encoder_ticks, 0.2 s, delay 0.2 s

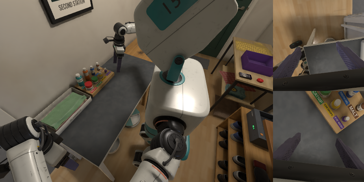R joints 116 66 -102 115 102 -88 16, 426 -287 163, 13 8 -99, 53 -85 0, 100. L joints 105 67 -86 107 -79 105 -62, 413 343 179, 0 -1 -100, 97 -23 0, 100. Torso joints 343. Base. Camera 137 394 728, 12 -65 -75, -97 -24 5
3373,2803,890,3355,3211,1042,2236,100,3247,2815,1067,3264,1153,3242,1343,100,343,0,0,2048

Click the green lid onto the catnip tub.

3405,2959,920,3438,3219,969,2178,113,3247,2812,1066,3266,1150,3244,1346,113,343,0,0,2048
